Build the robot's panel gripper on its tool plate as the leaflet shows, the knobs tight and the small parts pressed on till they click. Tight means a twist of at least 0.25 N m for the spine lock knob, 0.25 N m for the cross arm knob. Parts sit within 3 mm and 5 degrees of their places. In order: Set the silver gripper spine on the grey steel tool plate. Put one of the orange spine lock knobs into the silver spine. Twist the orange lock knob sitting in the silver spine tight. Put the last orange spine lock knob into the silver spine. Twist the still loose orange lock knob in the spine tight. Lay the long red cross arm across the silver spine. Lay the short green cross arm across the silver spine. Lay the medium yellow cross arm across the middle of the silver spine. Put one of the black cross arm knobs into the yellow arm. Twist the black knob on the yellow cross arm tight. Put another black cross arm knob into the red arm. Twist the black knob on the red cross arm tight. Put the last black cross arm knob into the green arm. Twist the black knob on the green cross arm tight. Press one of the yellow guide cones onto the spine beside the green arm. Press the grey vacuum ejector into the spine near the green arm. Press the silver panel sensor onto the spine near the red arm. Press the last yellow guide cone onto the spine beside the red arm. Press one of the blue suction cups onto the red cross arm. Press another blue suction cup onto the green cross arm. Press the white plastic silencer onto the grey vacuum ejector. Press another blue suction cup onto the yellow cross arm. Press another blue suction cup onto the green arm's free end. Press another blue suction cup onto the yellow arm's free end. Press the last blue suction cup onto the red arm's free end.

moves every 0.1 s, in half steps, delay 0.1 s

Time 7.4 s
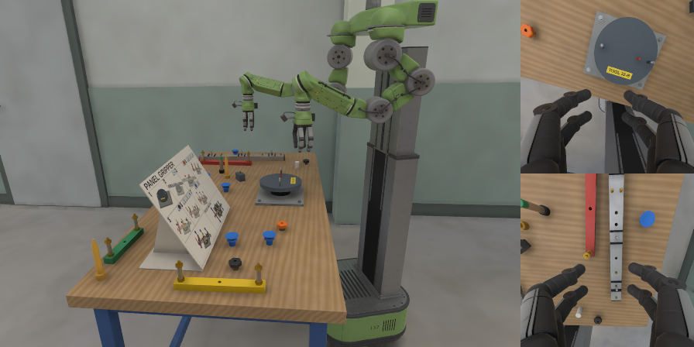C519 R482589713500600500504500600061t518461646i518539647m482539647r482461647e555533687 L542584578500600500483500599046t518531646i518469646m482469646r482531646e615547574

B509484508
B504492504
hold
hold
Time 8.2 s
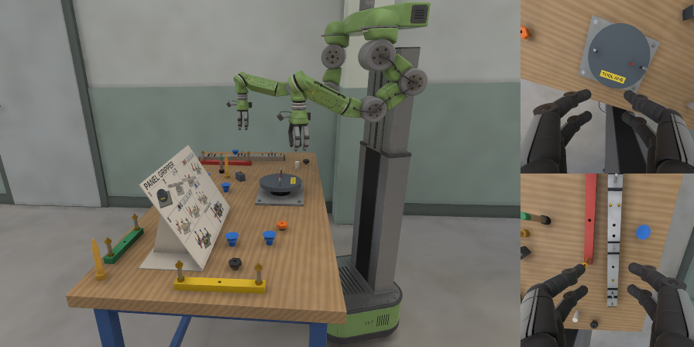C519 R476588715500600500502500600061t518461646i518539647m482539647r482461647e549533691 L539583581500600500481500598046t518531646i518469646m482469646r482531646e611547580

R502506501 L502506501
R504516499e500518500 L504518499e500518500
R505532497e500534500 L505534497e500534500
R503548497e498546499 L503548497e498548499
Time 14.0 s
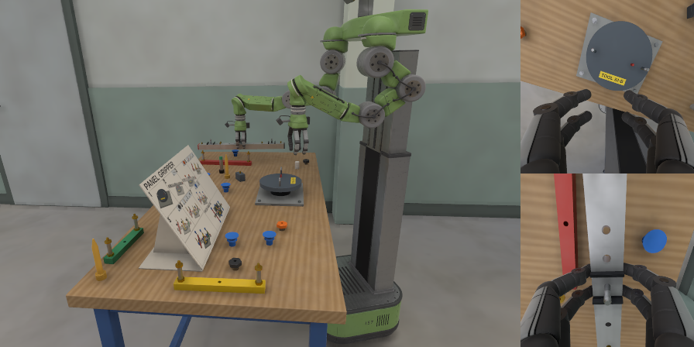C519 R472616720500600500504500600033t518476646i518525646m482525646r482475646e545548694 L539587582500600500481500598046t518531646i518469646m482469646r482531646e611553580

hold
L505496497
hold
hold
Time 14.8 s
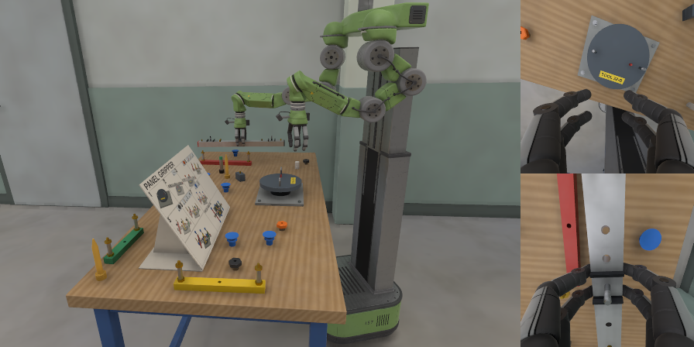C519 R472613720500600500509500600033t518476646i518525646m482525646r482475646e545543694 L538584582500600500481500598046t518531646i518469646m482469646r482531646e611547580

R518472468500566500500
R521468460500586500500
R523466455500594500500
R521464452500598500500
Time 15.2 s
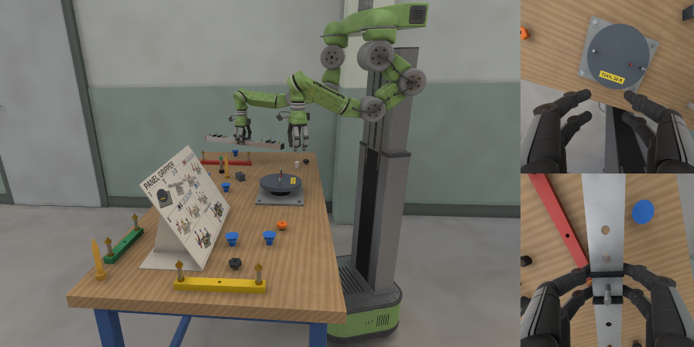C519 R476609712500600500563500578033t518476646i518525646m482525646r482475646e550546690 L538584582500600500481500598046t518531646i518469646m482469646r482531646e611547580

R521462452500598500500
R521460452500598500500
R521460452498598499500
R521462452498598499500
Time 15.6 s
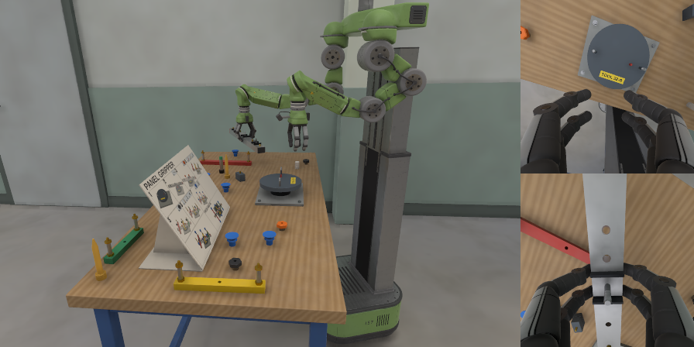C519 R479602703499600500598501519033t518476646i518525646m482525646r482475646e555549686 L538584582500600500481500598046t518531646i518469646m482469646r482531646e611547580

R522464450500598500500
R521470452500598500500
R518476455498598499500
R516486463498592499500
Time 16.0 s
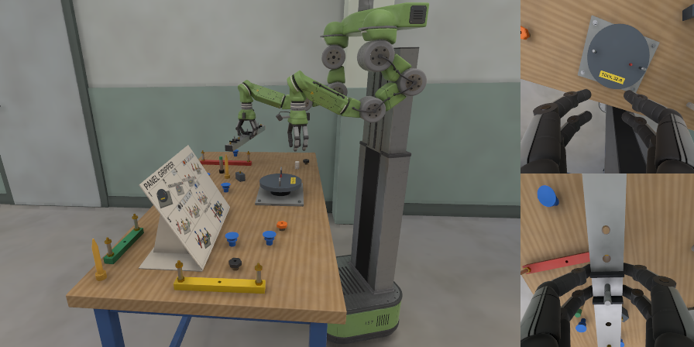C519 R483598694499600501591501459033t518476646i518525646m482525646r482475646e558550683 L538584582500600500481500598046t518531646i518469646m482469646r482531646e611547580

R513492471499578497500
R510496480501556498500
R506494487500536500500
R504494493500518500500
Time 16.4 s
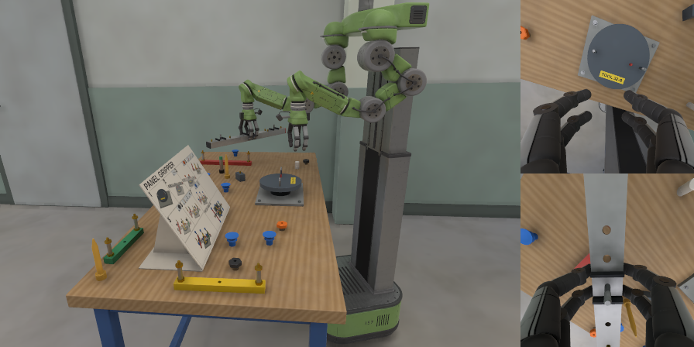C519 R485597689500600501559500419033t518476646i518525646m482525646r482475646e559554681 L538584582500600500481500598046t518531646i518469646m482469646r482531646e611547580

hold
hold
hold
hold
R504494499
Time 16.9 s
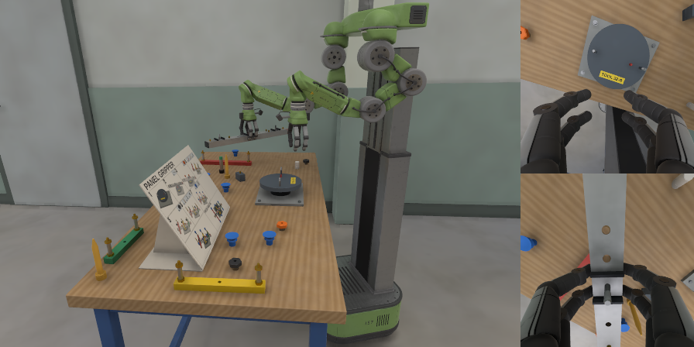C519 R485597689500600500556500417033t518476646i518525646m482525646r482475646e559554681 L538584582500600500481500598046t518531646i518469646m482469646r482531646e611547580

hold
R505494497
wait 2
R503492499
B500504504
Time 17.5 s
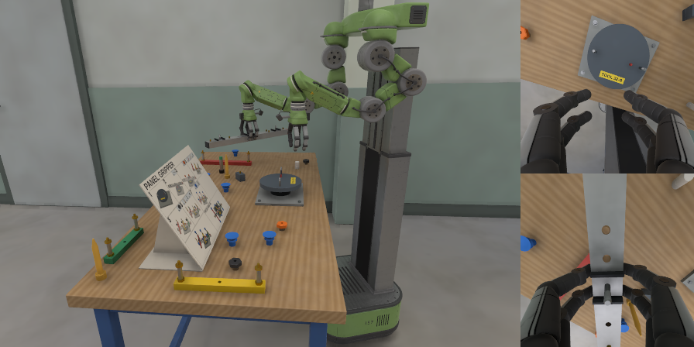C519 R485598688500600500556500417033t518476646i518525646m482525646r482475646e559554681 L538584582500600500481500598046t518531646i518469646m482469646r482531646e611547580

B502516514
B503531528
B504543539
B504546542
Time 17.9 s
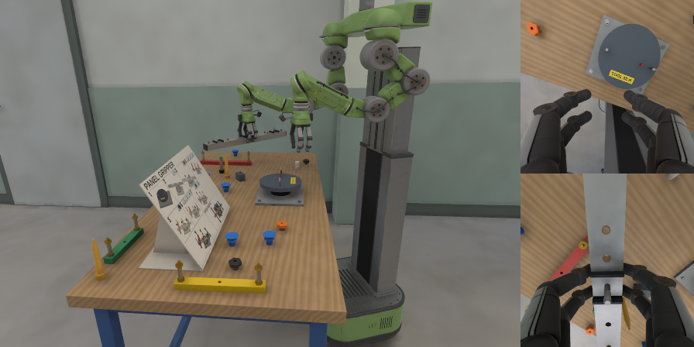C519 R483598675500600499561499420033t518476646i518525646m482525646r482475646e558554672 L542583572500600499476501597046t518531646i518469646m482469646r482531646e614547574

B505542538
B504530527
hold
hold
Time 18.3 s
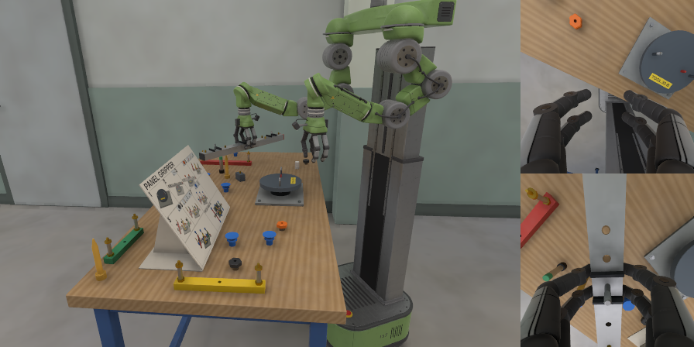C519 R482597640500600502568501427033t518476646i518525646m482525646r482476646e556554647 L551584543500600501466499594046t518531646i518469646m482469646r482531646e623547556

hold
hold
hold
hold
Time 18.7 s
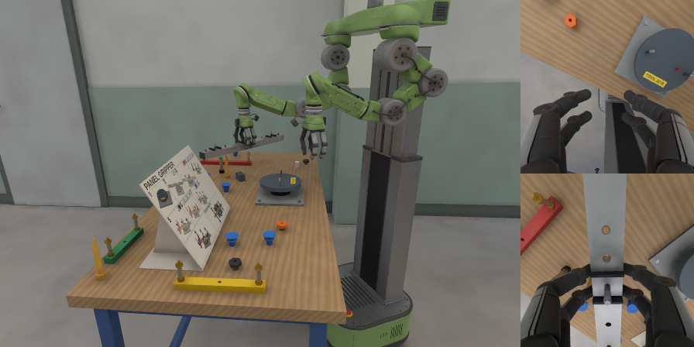C519 R481598648500600500568499426033t518476646i518525646m482525646r482475646e556554649 L549583550500600499467501594046t518531646i518469646m482469646r482531646e622547557

hold
hold
hold
hold
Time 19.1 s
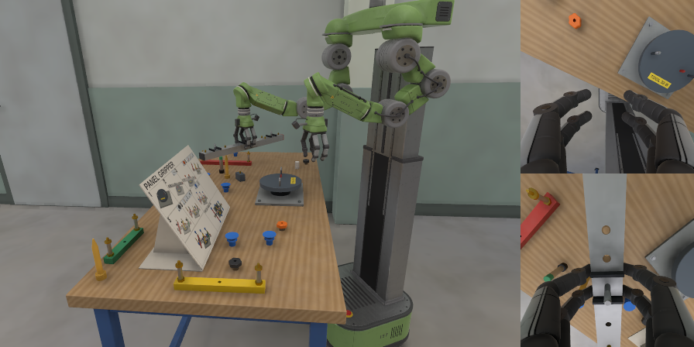C519 R481598644500600501568501427033t518476646i518525646m482525646r482475646e556554648 L550584546500600500467500594046t518531646i518469646m482469646r482531646e622547556

hold
B501501495
B505505481
B509510463
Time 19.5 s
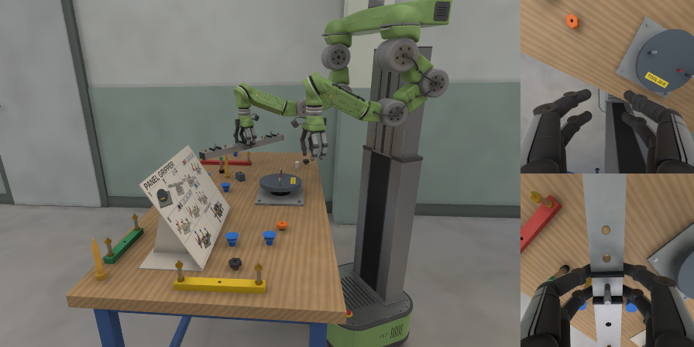C519 R481598647500600500567500426033t518476646i518525646m482525646r482476646e556554648 L549584549500600500468501595046t518531646i518469646m482469646r482531646e622547556

B513514446
B515516437
B516517434
B515515439
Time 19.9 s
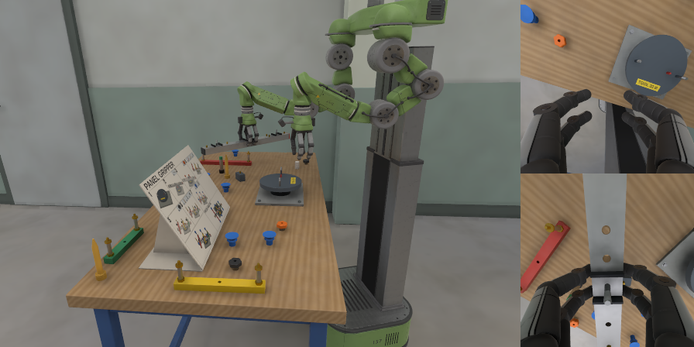C519 R486598662500600501553500415033t518476646i518525646m482525646r482475646e560554652 L535584554500600500485500599046t518531646i518469646m482469646r482531646e608547549

B513512448
B508508465
B503504484
hold
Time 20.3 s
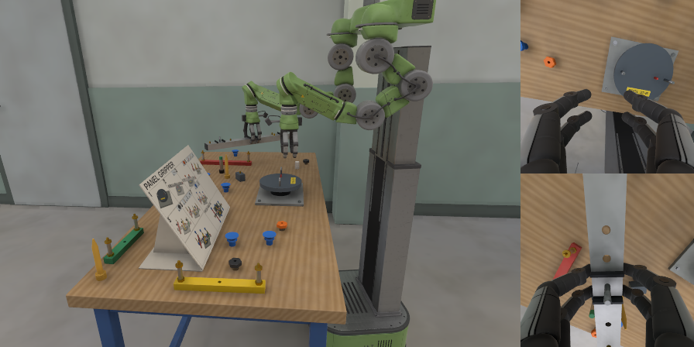C519 R490598672501600500544500410033t518476646i518525646m482525646r482475646e563554654 L527584559500600500495500600046t518531646i518469646m482469646r482531646e600547547

hold
hold
hold
hold
